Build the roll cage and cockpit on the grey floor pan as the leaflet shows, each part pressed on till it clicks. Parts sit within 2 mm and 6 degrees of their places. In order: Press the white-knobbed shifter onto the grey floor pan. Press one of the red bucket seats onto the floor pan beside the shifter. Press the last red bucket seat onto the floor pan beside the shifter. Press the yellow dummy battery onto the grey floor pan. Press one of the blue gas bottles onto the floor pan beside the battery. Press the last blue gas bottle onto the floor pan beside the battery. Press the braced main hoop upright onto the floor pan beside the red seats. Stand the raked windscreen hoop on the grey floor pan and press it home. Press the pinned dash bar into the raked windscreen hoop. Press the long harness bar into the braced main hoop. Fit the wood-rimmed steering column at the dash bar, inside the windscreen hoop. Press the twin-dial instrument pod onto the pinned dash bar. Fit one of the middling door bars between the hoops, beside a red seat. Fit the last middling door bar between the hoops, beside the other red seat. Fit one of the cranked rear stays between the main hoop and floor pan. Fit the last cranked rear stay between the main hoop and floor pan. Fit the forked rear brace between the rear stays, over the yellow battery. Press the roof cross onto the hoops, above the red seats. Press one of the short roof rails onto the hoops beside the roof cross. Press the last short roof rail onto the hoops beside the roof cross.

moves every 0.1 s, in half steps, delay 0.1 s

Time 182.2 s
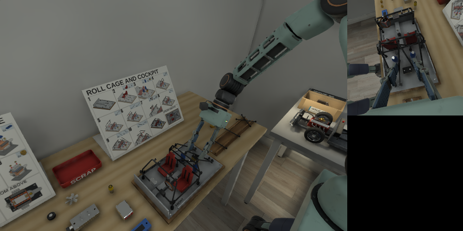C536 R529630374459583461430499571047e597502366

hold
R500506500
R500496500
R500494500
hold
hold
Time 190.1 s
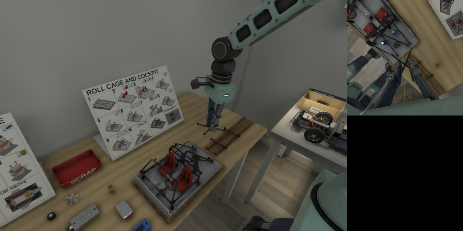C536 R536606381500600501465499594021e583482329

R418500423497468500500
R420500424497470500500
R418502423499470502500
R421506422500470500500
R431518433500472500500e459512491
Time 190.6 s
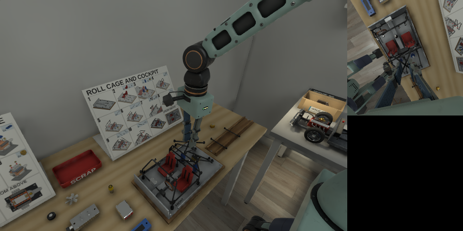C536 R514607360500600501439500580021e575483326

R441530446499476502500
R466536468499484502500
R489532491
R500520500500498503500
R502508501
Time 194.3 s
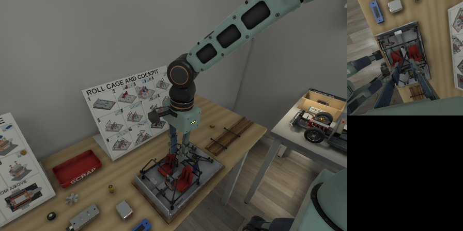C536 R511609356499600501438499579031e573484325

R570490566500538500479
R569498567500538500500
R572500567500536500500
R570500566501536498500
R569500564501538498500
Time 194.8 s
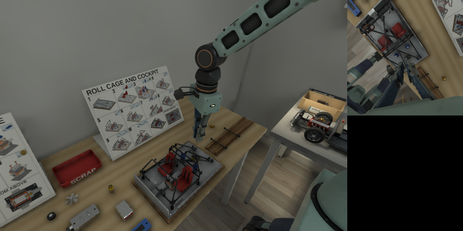C536 R529608373499600500465499594010e579482327

R567500563500538500500
R569500564500538500500
R567500563501536498500
R564500564500536497500
R566500565500538500500
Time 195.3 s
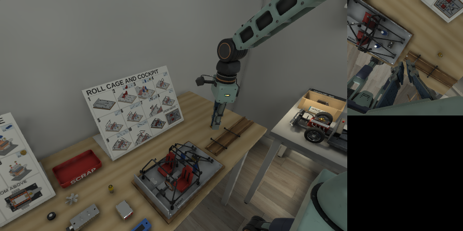C536 R549608392500600500504500600010e584483332

R567502563500538500500
R567504563501536498500
R564508564501536498500
R566518562501538498500
R566530562501538498500
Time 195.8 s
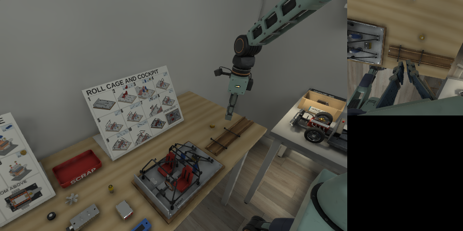C536 R565609407500600500535500594010e586485339

R558550556500538500500
R545568546502536501500
R532580530503534500500
R519584518501532498500
R507570508501524498500
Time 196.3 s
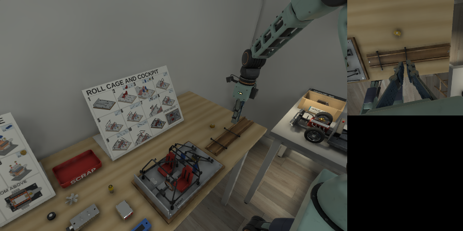C536 R578628419500600500566500575010e584497357

R500550503503514500500
R498524499503506500500
hold
R500502500500500500500
R500500500
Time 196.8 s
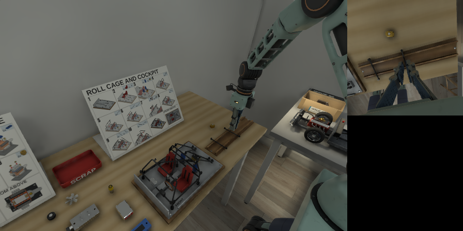C536 R579635420500600501571499570010e583500360

R500502500
R498516499
R500530497
R500534500
R500526500
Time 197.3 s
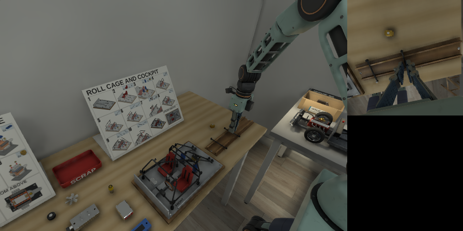C536 R579639420500600500571499570010e582502362

R500514500
hold
hold
R502500501500500500490
hold
hold
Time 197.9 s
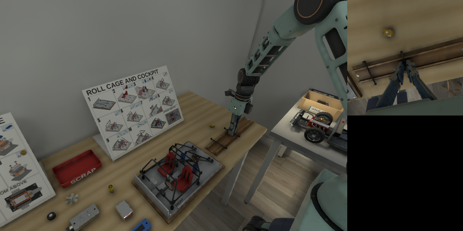C536 R579642420500600501571499570010e582504364

hold
hold
hold
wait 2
R500482500500498500500
R498458499499494502500
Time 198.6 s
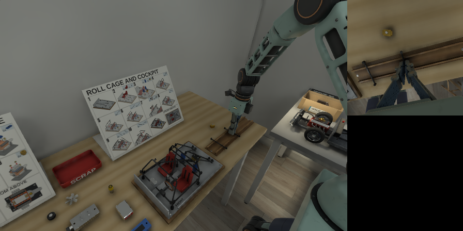C536 R579642420500600501571499570003e582504364

R498430496499484502500
R496412492500472500500e511454450
R486402482500464500500
R475406470498462499500
R462418455498462499500
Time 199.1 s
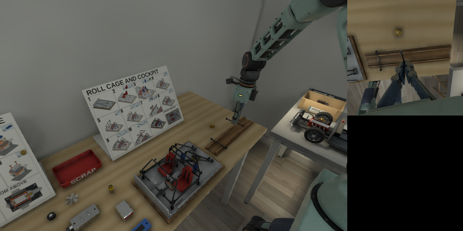C536 R577620417500600501554499584003e586490349

R452434442498462499500
R443456430498462499500
R439472426498462499500
R437488422497460500500
R437496422499462502500
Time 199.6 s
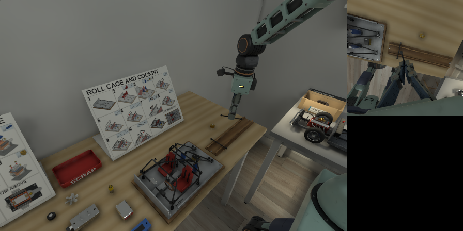C536 R562606400500600501520499598003e587482333

R438500423499462502500
R437500422500462500500
R438500423500462500500
R438500423497462500500
R437500425497462500500
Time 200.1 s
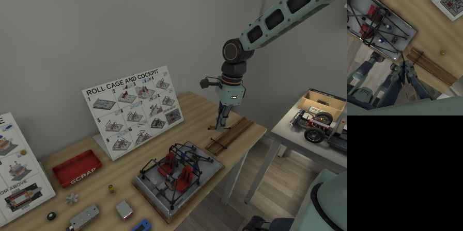C536 R545606379500600501484499599003e586480325

R435500424499462502500
R435502421499462502500
R435500418500462500500
R432502418500462500500
R434506420499464502500
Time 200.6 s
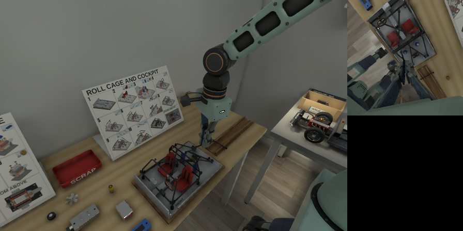C536 R527606357500600501451499587003e582479320

R442518429499466502500
R455530444499472502500
R473536466499480502500
R490532490499490502500
R500520500
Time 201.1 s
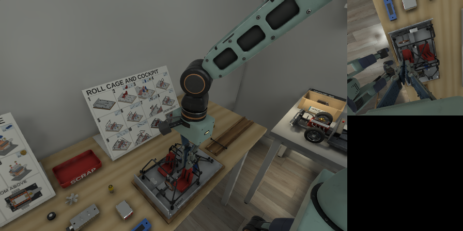C536 R515613343500600501430499572003e575482322

hold
hold
hold
R500504500
R501510498
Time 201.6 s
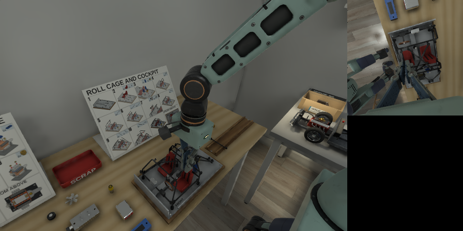C536 R515615343499600500430499571003e574482322

R501510498
R500508500
R499508502
R499510502
R500506500
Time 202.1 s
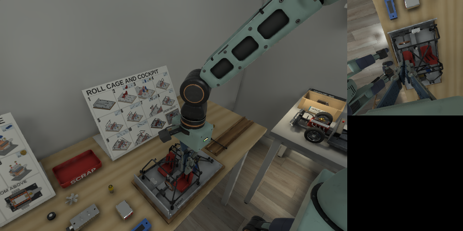C536 R515617343500600500430500571003e572483323

hold
hold
hold
R500506500
R500510500
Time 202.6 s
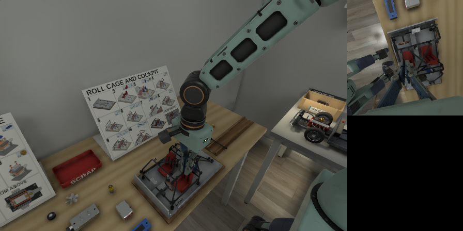C536 R515618343499600500430499571003e572484323

R500512500
R500514500
R500516500
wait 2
R500506500
R500498500
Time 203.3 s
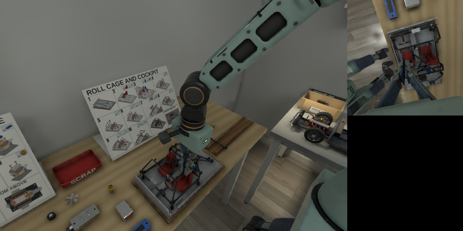C536 R515618343499600501430499571003e572484323

R501496498
hold
hold
R500498500500500500510
R500500500500500500505
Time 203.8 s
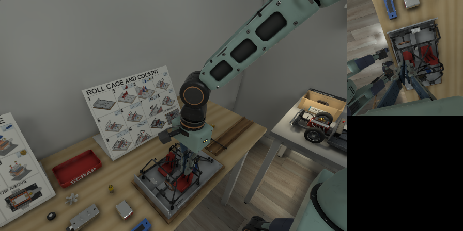C536 R515618343499600501430499571003e572483323

hold
hold
hold
hold
hold
R500482500
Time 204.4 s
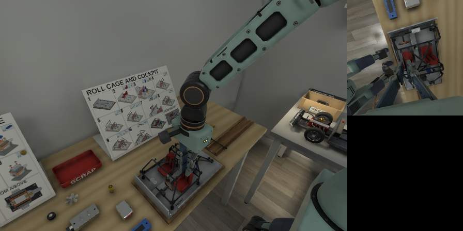C536 R515618343499600501430499571011e572483323

R503464502500504500500
R515456517500516500500
R527458534498528499500
R537470550498536499500
R542486556500538500500
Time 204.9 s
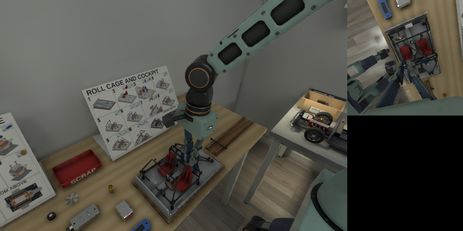C536 R520608349499600500444499583011e580480320

R545498559500536500500
R543500559500536500500
R541500558501536498500
R542500556501536498500
R542500556500536500500
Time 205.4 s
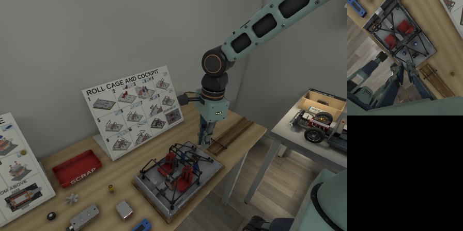C536 R531608364499600500472500596011e583480322

R542500556500536500500
R542500556501538498500
R541500555501538498500
R539502554500536500500
R541506555500536500500
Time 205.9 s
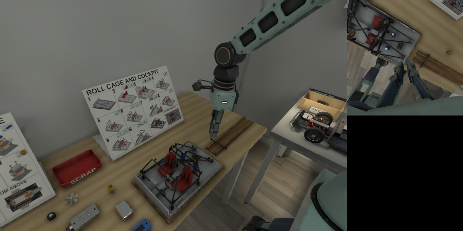C536 R544608380499600500510500600011e585481327

R541514555501536498500
R541520555501536498500
R538530553500536500500
R534538547502538501500
R529550538503536500500
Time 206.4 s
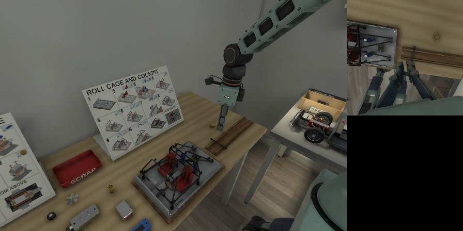C536 R553613393500600500540500592011e583483334

R524560531501536498500
R515568522500536500500
R509570515502536501500
R505560507503526500500
R500546500501516498500
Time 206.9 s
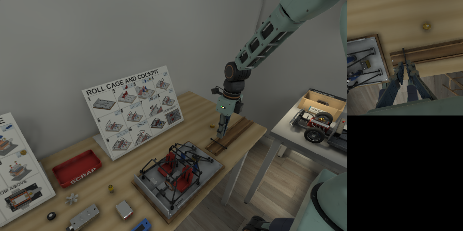C536 R558632400500600500569500573011e576493348

R498526499500508500500
hold
hold
hold
hold
hold
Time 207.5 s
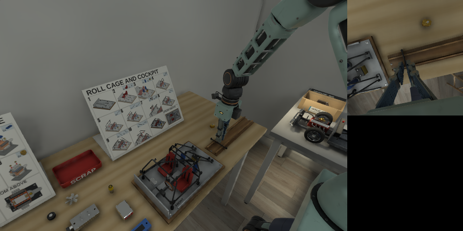C536 R558635400500600500571500570011e575494350

R500516500
R500530500
R500534500
R500526500503500500500
R502514501
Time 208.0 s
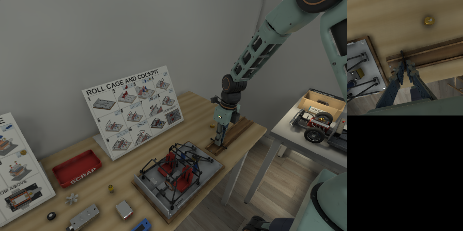C536 R558641400500600500571500570011e574497353

hold
R500500500
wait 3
R500500500500500500489
hold
hold
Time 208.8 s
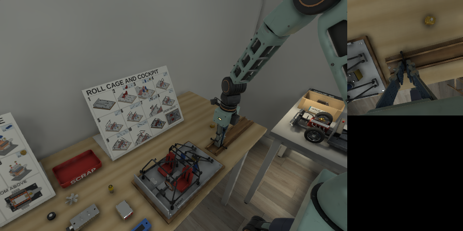C536 R558642400500600501571499570011e573498353

hold
hold
hold
hold
hold
hold
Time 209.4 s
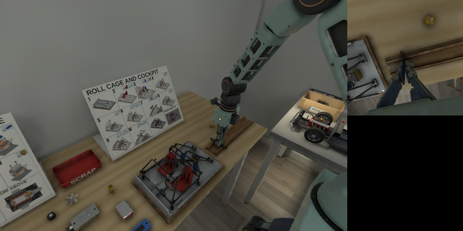C536 R558642400500600501571499570003e573498353

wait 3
R500482500500498500500e500490487
R500460500500494500500e507480475
R498438499500482500500e520468465
R497424498498470499500e528462458
R491420493498464499500e529462457
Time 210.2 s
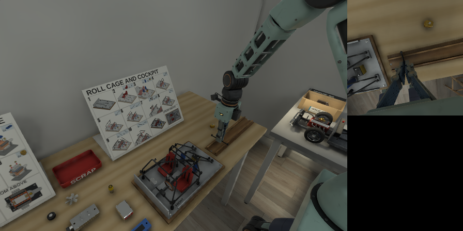C536 R558634400500600502566499575003e575494348

R483424489498462499500e526468457
R472428483500462500500e521472458
R465438477499464502500
R454448471498462499500
R448460466498462499500
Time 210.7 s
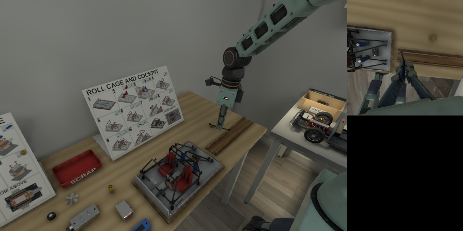C536 R551612395499600501534499594003e582484335

R440472463500462500500
R440480463500464500500
R437488460500464500500
R435496459499462502500
R437500460499462502500
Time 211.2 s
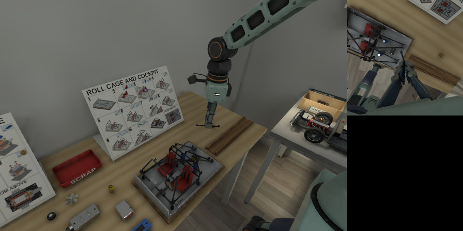C536 R535606385500600501500499600003e580483331

R435500459500462500500
R435500459500464500500
R435500459499464502500
R435500459499462502500
R434500458500462500500
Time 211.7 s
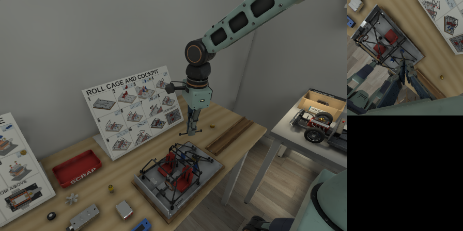C536 R519606375500600501468499595003e575485330

R432504457500462500500
R434508458499464502500
R439520462499466502500
R448530469500468500500
R469536481500478500500
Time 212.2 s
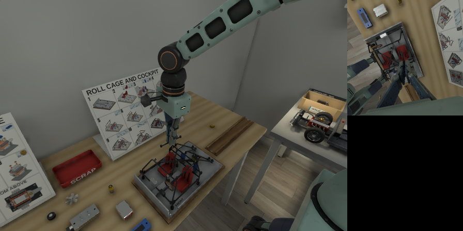C536 R501608364500600500438500578003e566489332

R489532494500490503500
R498518499
hold
R500500500500500500500
hold
